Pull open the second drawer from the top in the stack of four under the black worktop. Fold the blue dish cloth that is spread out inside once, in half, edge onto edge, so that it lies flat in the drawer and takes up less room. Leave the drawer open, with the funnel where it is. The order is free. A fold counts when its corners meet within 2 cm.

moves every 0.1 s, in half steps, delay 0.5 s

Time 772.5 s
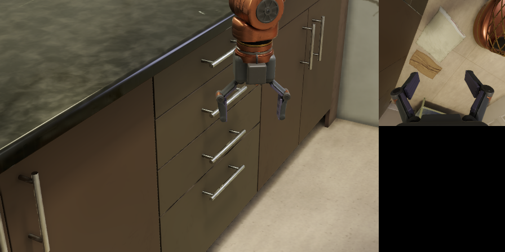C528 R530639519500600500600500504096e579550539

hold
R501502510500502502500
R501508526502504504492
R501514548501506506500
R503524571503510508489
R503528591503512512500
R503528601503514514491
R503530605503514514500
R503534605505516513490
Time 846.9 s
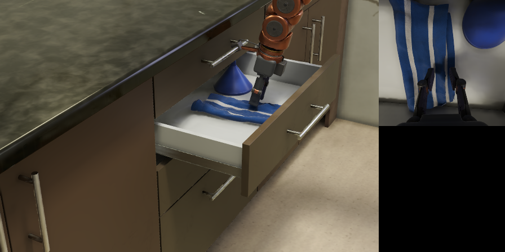C528 R546686642481598510539498592035e587574623

R498510498
R499504494500500500486
R497500492
R497500494500500500481
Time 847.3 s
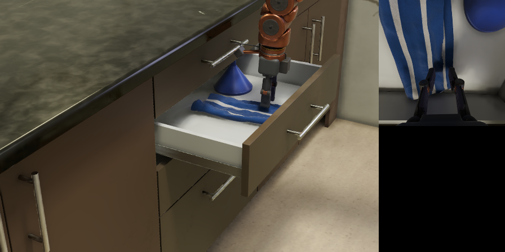C528 R553688640497600506540496592030e585575621

R497500492
R497500490
hold
hold
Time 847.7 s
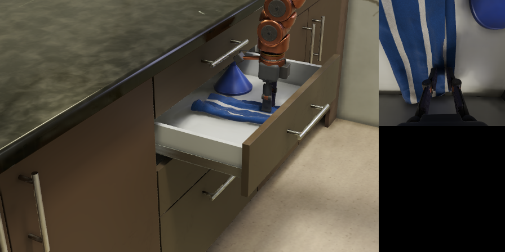C528 R553691640498600505540496592018e584578620

hold
R500500500
hold
hold
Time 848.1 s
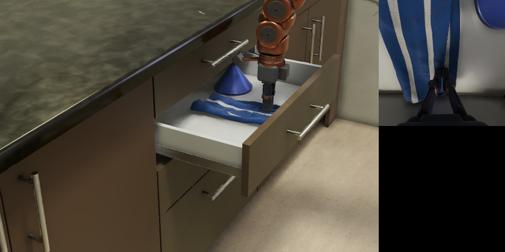C528 R552691637498600505540496592001e583578618

R502486502
R504472504498502502500
R505464509496504502500
R508466515494504501500
R512476517
R512486517496502500500
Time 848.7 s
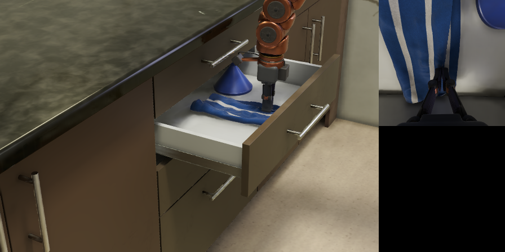C528 R552691637498600505540496592001e583578618

R509494511498502500500
hold
hold
hold
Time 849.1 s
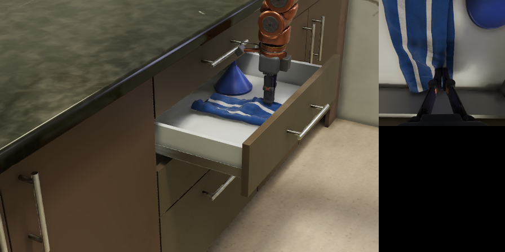C528 R553684639497600503542498591001e586572622

R498508500
R498518500
R498526498500500498500
R498526498
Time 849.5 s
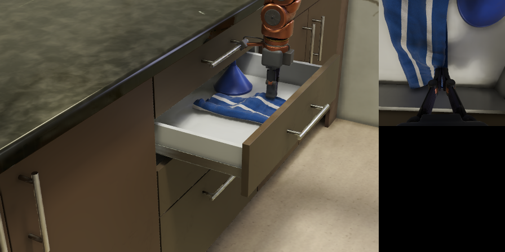C528 R555683642497600501543500590001e588571624

R498524498
R498520498498500500500
hold
hold
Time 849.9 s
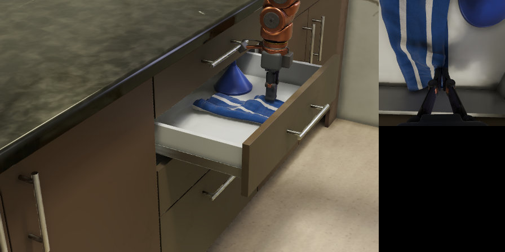C528 R554685642497600501543500590001e587573624

R502500498
hold
hold
hold
